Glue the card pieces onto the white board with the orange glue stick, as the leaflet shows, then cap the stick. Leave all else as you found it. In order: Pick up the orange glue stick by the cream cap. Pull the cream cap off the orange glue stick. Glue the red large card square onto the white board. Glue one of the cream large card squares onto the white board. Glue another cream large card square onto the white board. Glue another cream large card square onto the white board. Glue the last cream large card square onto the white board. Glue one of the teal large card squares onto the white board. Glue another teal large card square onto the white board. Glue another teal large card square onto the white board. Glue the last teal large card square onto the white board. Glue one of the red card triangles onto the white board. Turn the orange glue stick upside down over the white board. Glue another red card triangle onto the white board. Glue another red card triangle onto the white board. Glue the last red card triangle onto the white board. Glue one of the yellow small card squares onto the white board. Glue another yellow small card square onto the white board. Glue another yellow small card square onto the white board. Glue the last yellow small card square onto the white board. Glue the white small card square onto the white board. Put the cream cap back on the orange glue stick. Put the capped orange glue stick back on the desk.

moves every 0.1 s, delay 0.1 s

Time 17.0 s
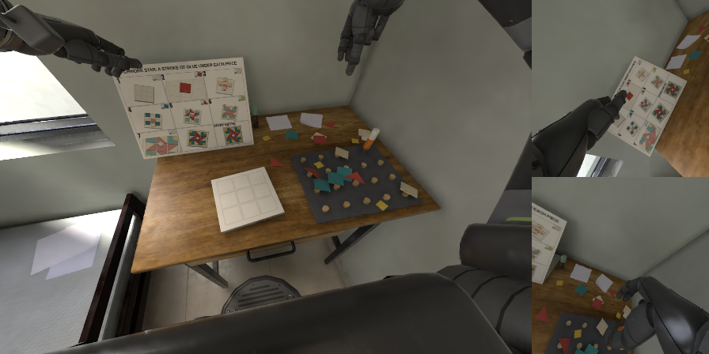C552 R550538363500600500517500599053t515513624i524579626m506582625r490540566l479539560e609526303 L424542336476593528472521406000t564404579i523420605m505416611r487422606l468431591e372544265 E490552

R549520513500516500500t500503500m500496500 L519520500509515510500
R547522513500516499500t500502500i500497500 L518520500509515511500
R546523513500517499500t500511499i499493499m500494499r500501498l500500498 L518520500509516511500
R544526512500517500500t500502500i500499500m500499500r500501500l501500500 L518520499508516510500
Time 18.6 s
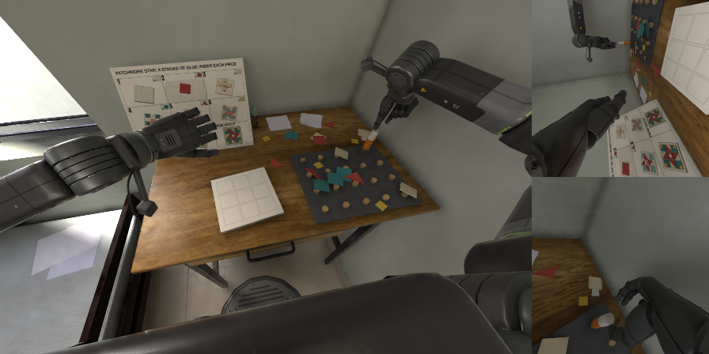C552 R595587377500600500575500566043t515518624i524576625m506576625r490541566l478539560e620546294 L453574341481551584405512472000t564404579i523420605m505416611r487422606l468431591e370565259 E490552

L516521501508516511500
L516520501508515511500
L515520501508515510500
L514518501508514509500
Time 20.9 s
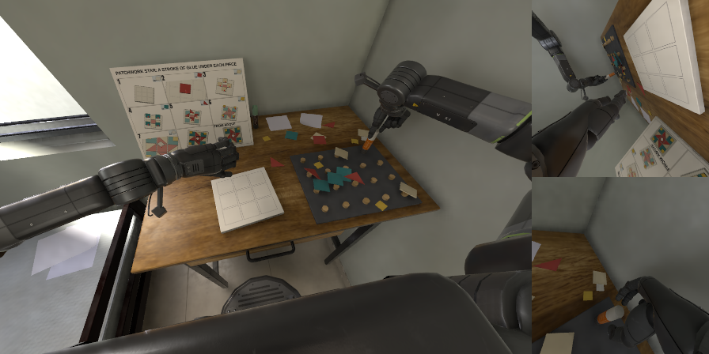C552 R594597376500600501575500566043t515518624i524576625m506576625r490541566l478539560e621548294 L464586342503531595401490506000t564404579i523420605m505416611r487422606l468431591e372568260 E490552

hold
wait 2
Rt500505500i500495500m501495500
hold
Rt500505500i500495500m500495500
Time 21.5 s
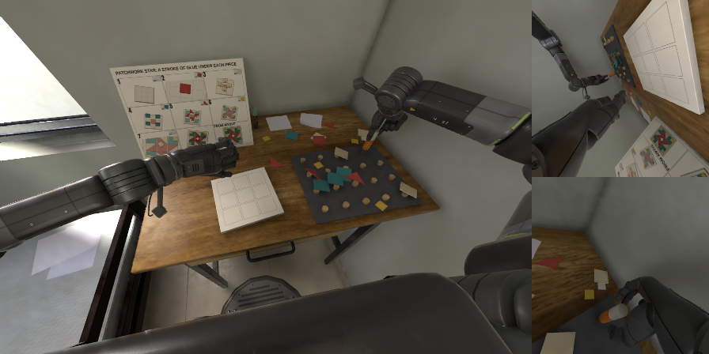C552 R594598376500600501575500566039t515520624i524574625m506573625r490541566l478539560e621548294 L464586342503531595401490506000t564404579i523420605m505416611r487422606l468431591e372568260 E490552

Rt500504500i500495500m500495500
Rt500504500i500495500m500495500
Ri500495500m500495500
Rt500504500i500495500m500495500
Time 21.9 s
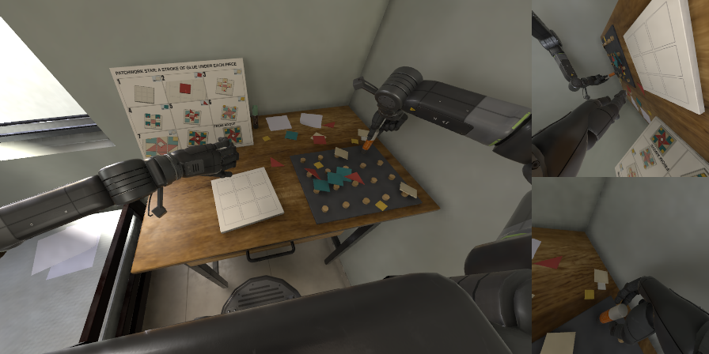C552 R594598376500600501575500566027t515525624i524568626m507567625r490541566l478539560e621548294 L464586342503531595401490506000t564404579i523420605m505416611r487422606l468431591e372568260 E490552

Rt500504500i500495500m500495500
Rt500504500i500495500m500495500
Rt500504500i500494500m500495500
Rt500499500i500494500m500500499
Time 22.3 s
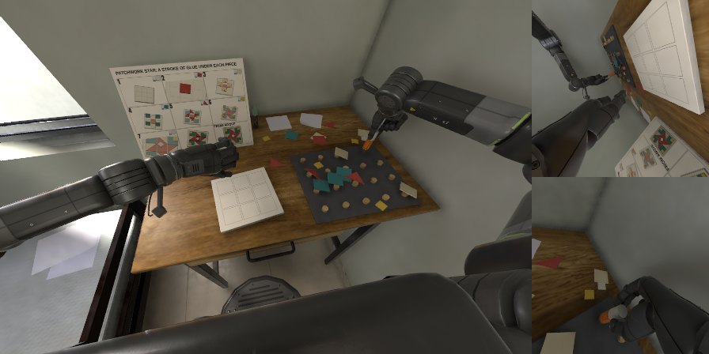C552 R594598376500600501575500566020t515528624i524563626m506562626r490541566l478539560e621548294 L464586342503531595401490506000t564404579i523420605m505416611r487422606l468431591e372568260 E490552

Rt500507498i500497499m500497498
Rt501515495i499495497m499494497r500500497l501500497
Ri499496498
Rt502513496r500500497
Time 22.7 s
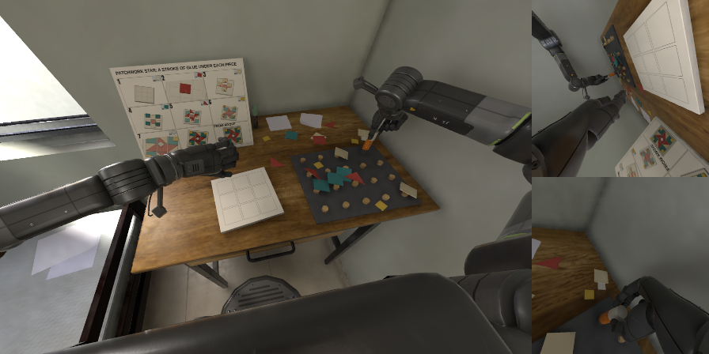C552 R594598376500600501575500566016t515530624i524561625m506561625r490541564l479539558e621548294 L464586342503531595401490506000t564404579i523420605m505416611r487422606l468431591e372568260 E490552

Rt501512497i499493498m500493498r500500497l501501497
hold
Rm500493497r500500497
Rr500500497l500500498
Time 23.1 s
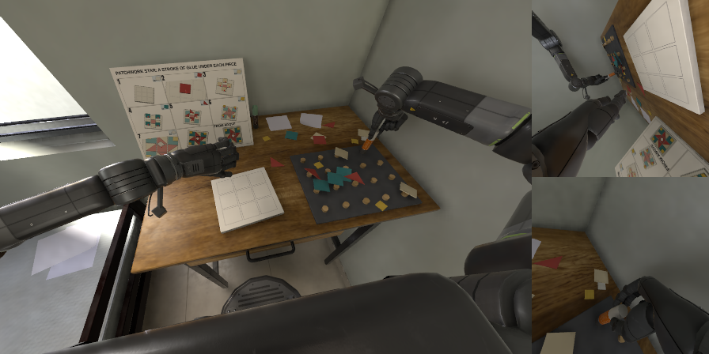C552 R594598376500600501575500566016t515530624i524561625m506561625r490541561l479540555e621548294 L464586342503531595401490506000t564404579i523420605m505416611r487422606l468431591e372568260 E490552

hold
Ri498494498r500501497l500500498
R500497499
R500490499 L500500499
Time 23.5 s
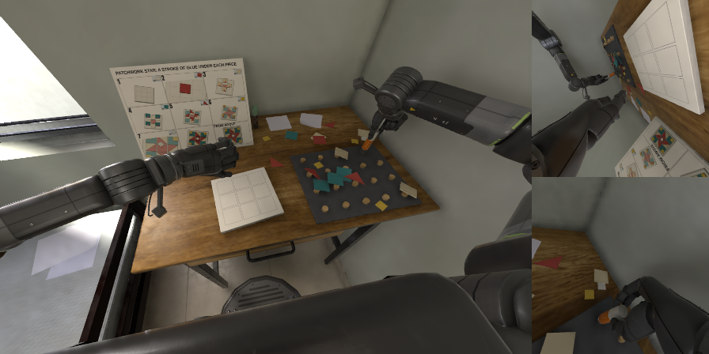C552 R594598376500600501575500566016t515530624i524561625m506560625r490541558l479540553e621548294 L464586342503531595401490506000t564404579i523420605m505416611r487422606l468431591e372568260 E490552

R500482499r499501499l500501499
R499477498 L499500499
R498476498
R492473497r500501499l500501499 L499500499500500499500
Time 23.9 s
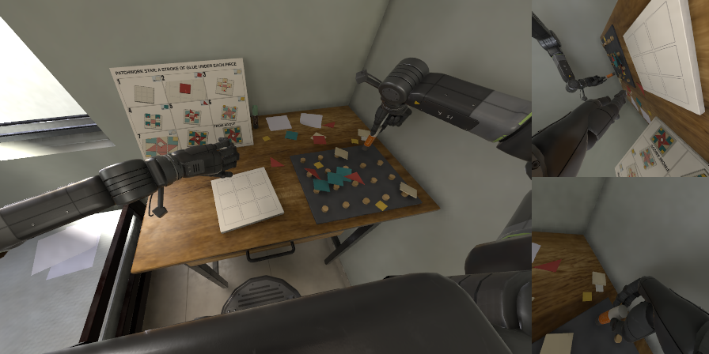C552 R594592376500600501575500566016t515529624i524561625m506560625r490542557l478541552e621546293 L464587342503531595401490506000t564404579i523420605m505416611r487422606l468431591e372568260 E490552

R483469496
R468469493 L499499499
R456473490499500500500
R448479489497496501500t501514497
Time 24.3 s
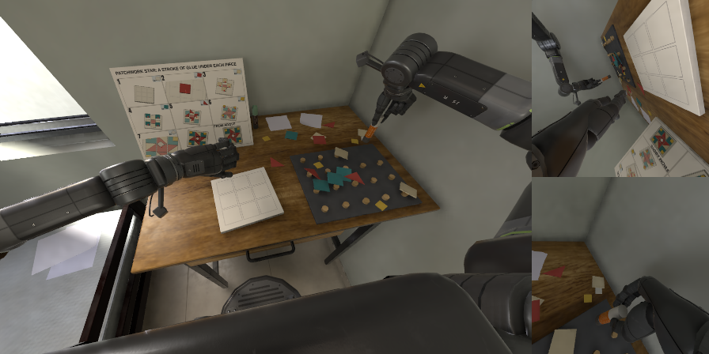C552 R588582375500600501575500566016t515529624i524561625m506560625r490543556l478542551e619543296 L464587343503531595401491506000t564404579i523420605m505416611r487422606l468431591e372569260 E490552

R445483489495493502500t502515496i499493498m500493497
R445487488495491502500t502517495i499492497
R444489488495491502500m500492497e476489521
R445490488495492502500i498491497e473483520
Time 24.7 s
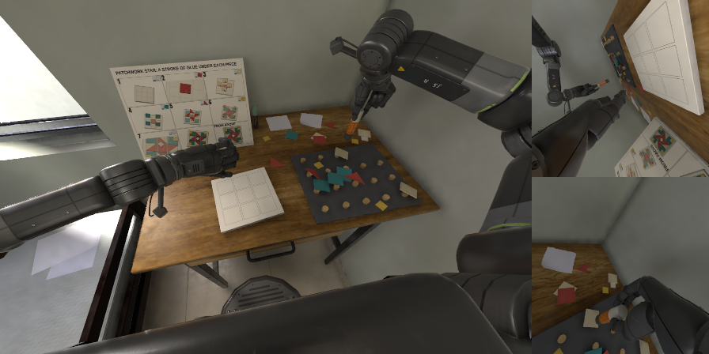C552 R564574369498600495568505573016t515530624i524561625m506560625r490543556l478542551e608539307 L464587342503531595401491506000t564404579i523420605m505416611r487422606l468431591e372569260 E490552

R444491488495493503500t501514496i498493498m500493497e471474517
R445492488496493503500t501512496i499494498m500494497e470474515 Le500496501
R445493488496493503500t501514496i499493498m500493497e468475514
R445493488496493503500t501515496e465477514
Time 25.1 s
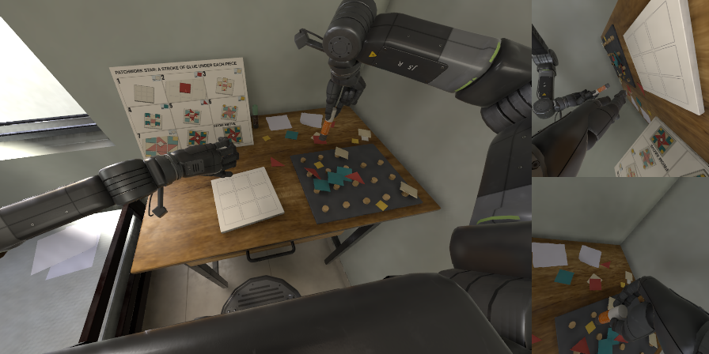C552 R544571365496599489561511578016t515530624i524561625m506560625r490543556l478542551e599531312 L464586342503531595401491506000t564404579i523420605m505416611r487422606l468431591e372568260 E490552

R445494488496493503500t502516495i498492497
R444494488497493503500t502518494i498491497m499491496
R444494487496493503500
R444494488496493503500
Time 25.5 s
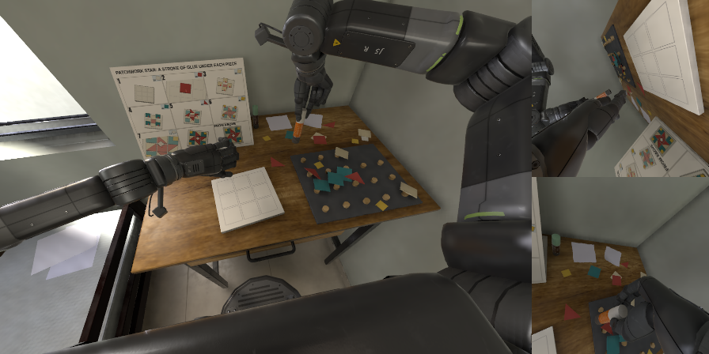C552 R519569360494598483552518584015t515530624i524561625m506560625r490543556l478542551e581524319 L464586342503531595401491506000t564404579i523420605m505416611r487422606l468431591e372567260 E490552

R445494488497493503500t502517495
R445494488497493503500
R446493488497493504500 L503499499
R446492488496493504500 L513499501
